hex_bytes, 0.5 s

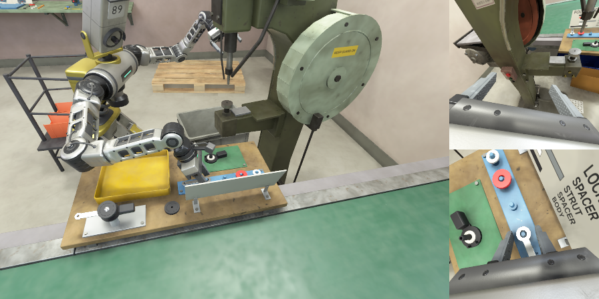R -39 592 533, 44 90 3, 6 1 -100, 44. L 46 364 1240, 64 48 -60, -76 42 -49, 110. Base. Camera 1426, 3 65 76, 100 -4 0

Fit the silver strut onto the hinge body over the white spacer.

8057FF7F87F37FE818CE3800800800800800800000800800800
